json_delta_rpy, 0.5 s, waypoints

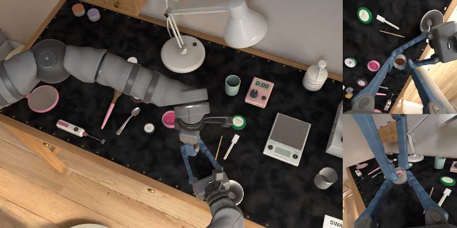R 636 5 99, 17 98 -14, 98 -17 0, 36. L 637 1 135, 0 0 -100, -71 -71 0, 37. Camera 420 -359 1140, 19 42 -89, 85 -53 -7

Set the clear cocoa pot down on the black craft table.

{"right": {"position": {"x": 0.0, "y": -0.1, "z": 0.1}, "rotation": {"roll": -0.1, "pitch": -0.1, "yaw": -0.5}, "grip": 0.52}, "left": {"position": {"x": 0.4, "y": 0.3, "z": 0.4}, "rotation": {"roll": -0.3, "pitch": -0.6, "yaw": 0.1}, "grip": 0.22}}
